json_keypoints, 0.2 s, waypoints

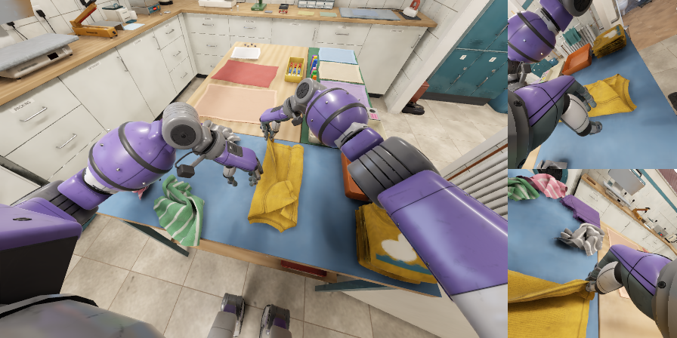R 605 63 56, 1 2 -100, 29 96 2, 0, tips 14 39 126, 21 51 126, 4 50 126, -12 47 122. L 363 98 99, 0 1 -100, -34 94 1, 32, tips 15 -23 124, 21 -70 125, 4 -70 126, -13 -71 122. Base. Camera 121 16 501, 58 13 -80, 21 -98 0
{"right": {"points": [604.4, 60.8, 176.0, 602.4, 53.6, 55.9, 608.1, 72.7, 56.3], "thumb": [14.2, 39.3, 125.5], "index": [21.4, 51.1, 125.9], "middle": [4.3, 50.3, 125.8], "ring": [-12.5, 46.9, 121.8]}, "left": {"points": [362.9, 97.3, 219.1, 353.9, 122.5, 99.3, 371.7, 73.7, 98.9], "thumb": [14.9, -23.2, 124.2], "index": [21.2, -70.1, 125.0], "middle": [4.4, -70.0, 125.6], "ring": [-12.6, -71.1, 121.8]}, "base": [0.0, 0.0, 0.000]}

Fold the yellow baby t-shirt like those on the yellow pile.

{"right": {"points": [606.2, 77.3, 169.0, 603.6, 68.1, 49.0, 609.6, 87.2, 49.1], "thumb": [16.6, 60.6, 117.7], "index": [19.8, 38.3, 120.9], "middle": [4.7, 44.3, 122.7], "ring": [-12.5, 47.1, 121.8]}, "left": {"points": [362.9, 97.4, 219.1, 353.9, 122.9, 99.3, 371.9, 73.5, 99.0], "thumb": [15.4, -22.8, 124.7], "index": [21.2, -70.2, 125.0], "middle": [4.4, -69.5, 125.5], "ring": [-12.6, -71.2, 121.8]}}
